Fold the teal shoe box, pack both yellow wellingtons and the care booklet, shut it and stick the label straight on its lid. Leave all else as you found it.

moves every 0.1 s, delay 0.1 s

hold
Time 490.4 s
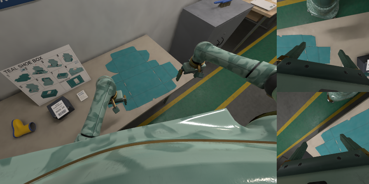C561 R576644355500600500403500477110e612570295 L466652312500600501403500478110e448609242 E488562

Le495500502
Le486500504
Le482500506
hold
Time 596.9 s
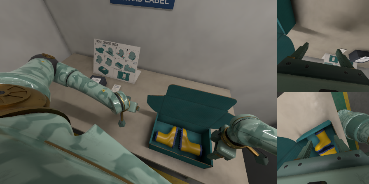C550 R582633283500600500443500418072e622556226 L489633339514587548404500528092e416561333 E535550

L486507521
L478512533
L473515541
L470516546
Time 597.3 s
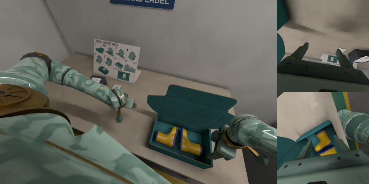C550 R582633283500600500443500418072e622556226 L484636347514587548404500528092e411558331 E535550

L470516546
L470516545500499499500
L470516544
L471516545e501496502
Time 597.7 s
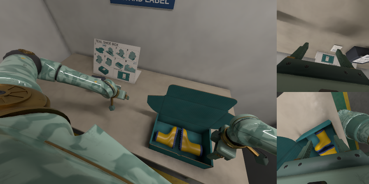C550 R582633283500600500443500418072e622556226 L471643367514587548404500528092e405554328 E535550

L471515545
L472515545
L472516543
L477512534
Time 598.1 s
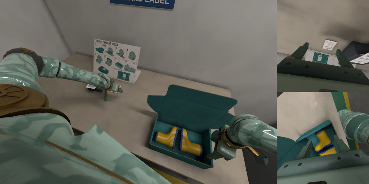C550 R582633282500600500443500418072e622556226 L458650387514587548404500528092e407554329 E535550

L485507523
L492503511
L498501503
hold
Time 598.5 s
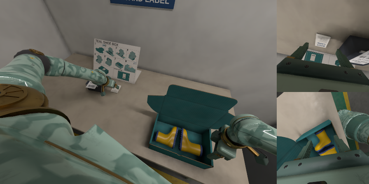C550 R582633282500600500443500418072e622556226 L451654398514587548404501528092e410556331 E535550

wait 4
L500499499
hold
hold
hold
L503511507
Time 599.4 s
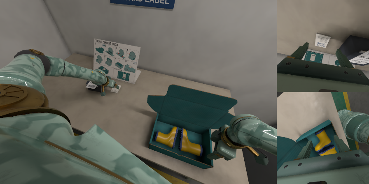C550 R582633282500600500443500418072e622556226 L451654398514587548404500528092e410556331 E535550

L506523515
L507529518
L505528517500499500500
L504521513
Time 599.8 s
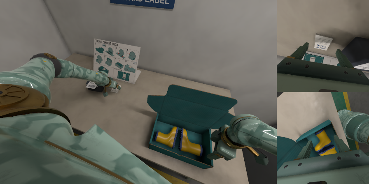C550 R582633282500600500443500418072e622556226 L453662403514587548404501528092e419562334 E535550

L503514509
L501507504e513505502
hold
L499500501
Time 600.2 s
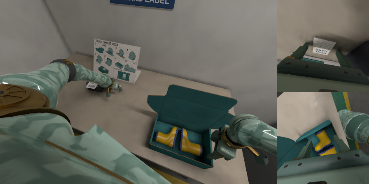C550 R582633282500600500443500418072e622556226 L455669407514587548404501527092e428567335 E535550

hold
hold
L500499499500500500462
hold
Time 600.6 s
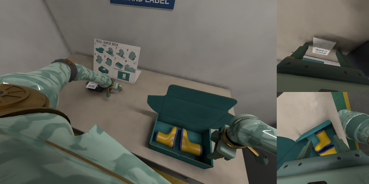C550 R582633282500600500443500418072e622556226 L455669407514587548404501527092e429567336 E535550

hold
L500500500
hold
L500500500500500500494
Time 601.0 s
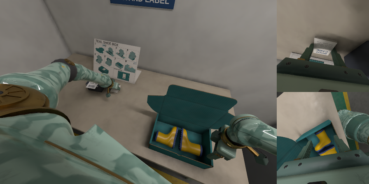C550 R582633282500600500443500418072e622556226 L455669407514587548404501527059e428567336 E535550

hold
hold
L500484499500502500500
L503469495500504500500
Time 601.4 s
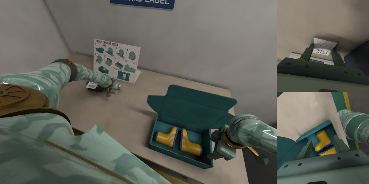C550 R582633283500600500443500418072e622556226 L455669407514587548404501527059e429568336 E535550

L512462480500506500500
L524463463500508500500
L532467453500508500500
L535473449500508499500
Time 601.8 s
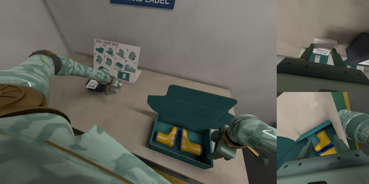C550 R582633282500600500443500418072e622556226 L460655399517587547406500535059e416557334 E535550

L535477448500509499500
L536478446499509500500
L536479446499508500500e497496499
L536479446500508500500e502497502
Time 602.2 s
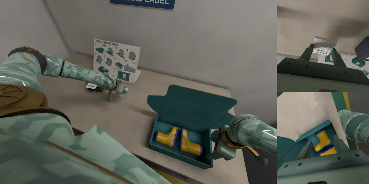C550 R582633282500600500443500418072e622556226 L474644377523587544411500546059e408553330 E535550

L536479447500508500500
L534480448499507500500
L527484459499504500500
L519488471
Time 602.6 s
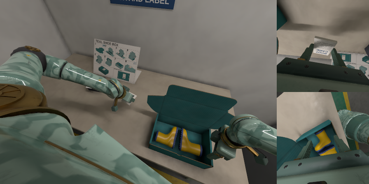C550 R582634283500600500443500418072e622556226 L489636355527587542417500555059e410554332 E535550

L510494485500501500500
hold
L500500499
hold
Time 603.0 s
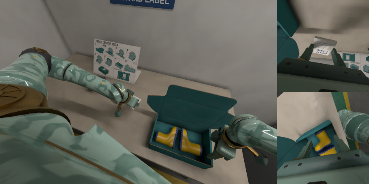C550 R582634283500600500443500418072e622556226 L494633347528587541418500557059e413555333 E535550

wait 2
B499498502
B495492508
B490484517
B486475526
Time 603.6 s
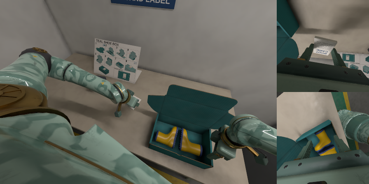C550 R582634282500600499443499418072e622556225 L494633347528587541418500557059e413555332 E535550

B482468534
B480464538
B478461541
B478461542
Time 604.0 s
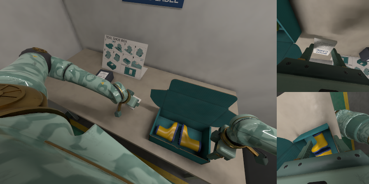C550 R582634283500600500443500418072e622556226 L494633347528587541418500557059e413555333 E535550

B479462540
B481466536
B483472530
B487479523
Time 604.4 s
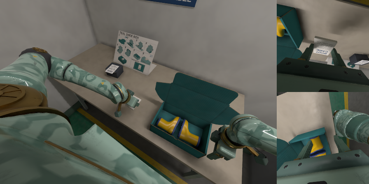C550 R582634283500600500443500418072e622556227 L494633347528587541418500557059e413555334 E535550

B492487514
hold
hold
hold
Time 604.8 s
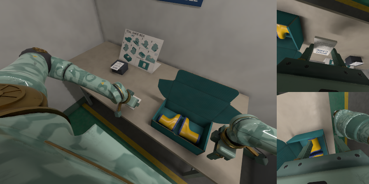C550 R582634283500600500443500418072e621556227 L494633347528587541418500557059e413555334 E535550

hold
hold
hold
hold
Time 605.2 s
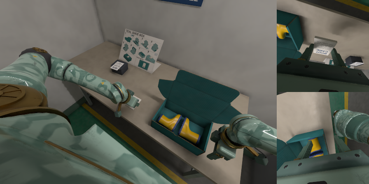C550 R582634283500600500443500418072e622556226 L494633347528587541418500557059e413555333 E535550

R506488507503500504500 L512501497
R513475513507500509495 L526502492
R522462519510500514500 L540503488
R527453525512500518492 L550504485
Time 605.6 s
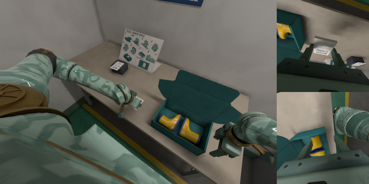C550 R584628285494600504443500418070e624554223 L500633345528587541418500557059e419558335 E535550

R528449528513500519500 L553504484e555519510
R527449529514500519494 L553504484e556516507
R528448529514500519500 L553504484e556515502
R528448528514500519500 L554505484e555514497
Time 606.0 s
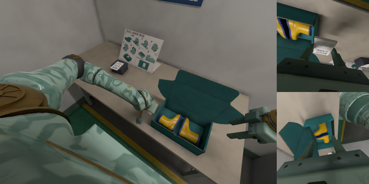C550 R596607297468592522443500418056e627549214 L522635339528587541418500557059e441566339 E535550

R527449528514500519500 L554504484
R526450529514500519500 L554504484
R518460532511500515500 L553505484500501499500
R507474534507501510500 L551507485e549508482
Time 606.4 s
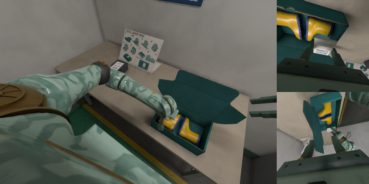C550 R608585309444573539443501418056e626548216 L545637332528587541418500557059e465572336 E535550

R492495528504501505500 L545516486e544509479
R483512519 L535524489e534512477
R486513509 L519526493e519512482
L506524498
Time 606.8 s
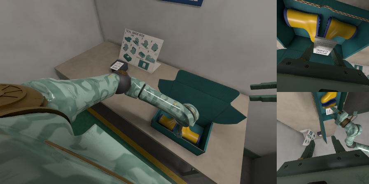C550 R607581321437564545443501418056e623550226 L565644326528587541418500557059e483576327 E535550

R498501499 L499522501
L498521500
L499513500
L499504500501500500519
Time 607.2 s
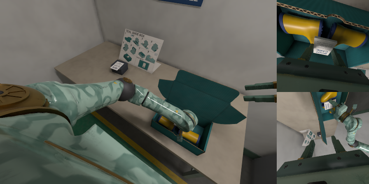C550 R605583322438564545443501418056e623550226 L567654326529587540418500557059e486581323 E535550

L499500500
hold
hold
L500497500500501500500
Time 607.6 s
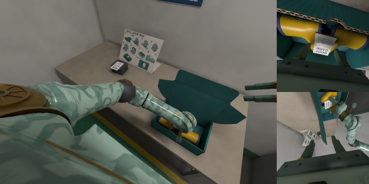C550 R605583322438564545442501418056e623550226 L566656326529586541418500557078e486581322 E535550

L499485500500506498500
L496472502501513496500
L483465507502519493500e462477533
L469462512502524492500
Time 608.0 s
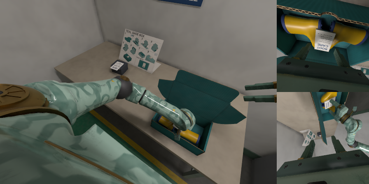C550 R605583322438564545442501418056e623550226 L566649326535585539424502565078e481579327 E535550

L459465515502526492500
L454467517502527491500
L455470519501526491500
L457471522501526491500e436457509
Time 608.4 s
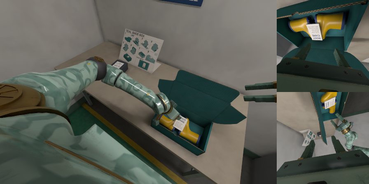C550 R605583322438564545442501418056e623550226 L550634332557578525453506588078e454566340 E535550

L463474525502524492500e454451506
L470477527502522493500e475446505
L478481525501518494500e496446505
L487486521501511495500
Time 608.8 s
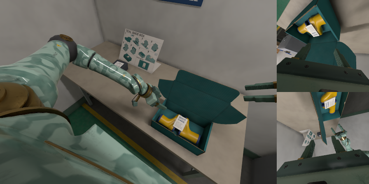C550 R605583322438564545442501418056e623550226 L534623342570571504488506599078e434546343 E535550

L493490517501507497500
Re500500500 L494493513501506498500e516473502
L495492512501505498500e504488499
Re500500500 L494494510500505498500e495498499
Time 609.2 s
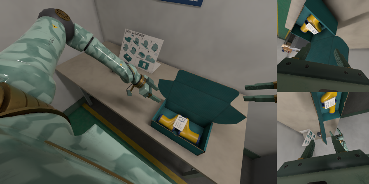C550 R605583322438564545442501418056e623550226 L530619349574567495502505600078e439530345 E535550

L493494510500506499500e496500499
L494495511501506499500e497497499
L495494511501506498500e500499500
L492488520501511495500e498500499
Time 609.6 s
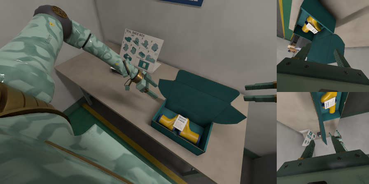C550 R605583322438564545442501418056e623550226 L527616354575565489510505599078e437529344 E535550

L486481534502519493500e497510500
L488480541502520493500e504517502
L494489538501514496500e513521503
L508499523501507498500e516523503
